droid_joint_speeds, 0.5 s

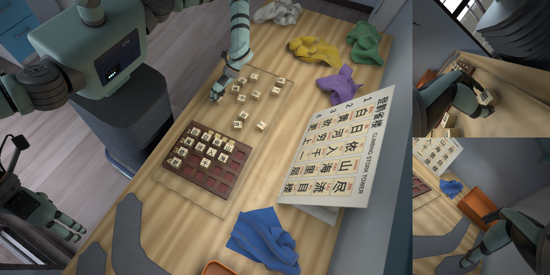R joints 105 125 -71 120 126 -82 48, 419 -424 1084, 0 0 -100, 100 -1 0, 81, tips 13 -10 103, 18 89 104, 3 90 105. L joints 66 83 -72 121 129 -55 -48, 388 204 798, 0 0 -100, 16 99 0, 22, tips 12 -15 104, 13 -64 105, 6 -36 63. Torso joints 166. Base. Camera 710 -331 1580, -28 39 -87, 82 57 -1

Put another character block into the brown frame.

[0.00, 0.00, 0.00, 0.00, 0.00, 0.00, 0.00, 0.00, 0.000, 0.000, 0.000, 0.000, 0.000, 0.000, 0.000, 0.000, 0.000, -0.01, -0.01, 0.00, -0.01, -0.01, 0.01, -0.01, 0.83, 0.000, -0.010, 0.000, 0.000, 0.010, 0.000, 0.000, 0.000, 0.000, 0.000, 0.000, 0.000, 0.000]
